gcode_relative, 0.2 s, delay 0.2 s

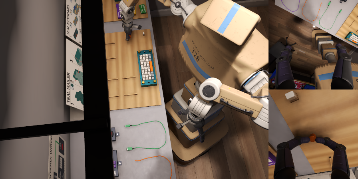R 152 -609 17, -1 0 -100, 74 67 -1, 13, tips 0 -17 129, 0 13 130. L 353 207 472, 0 0 -100, 0 -100 0, 126, tips 0 75 146, 0 -74 147. Base. Camera 721 395 1633, -21 -37 -91, -83 56 -3

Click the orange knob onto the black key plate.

T1 G91 G1 X0.0 Y0.0 Z0.0 A0.0 B0.0 C0.0 S0.0
T1 M100 (index) 0.0 -0.5 -1.2
